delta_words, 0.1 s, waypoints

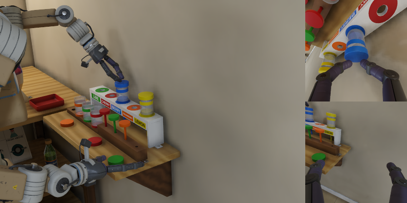R -121 628 1146, 63 21 75, 78 -16 -61, 126, tips 0 -74 146, 0 74 147. L -150 538 1644, 62 78 -11, 18 0 98, 15, tips 0 16 145, 0 -16 146. Base. Camera 741, -2 36 93, 100 4 0

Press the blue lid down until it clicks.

R right 0 tipaway 0 L down 4 ccw 1 open 3t500501500i500498501 B500500500
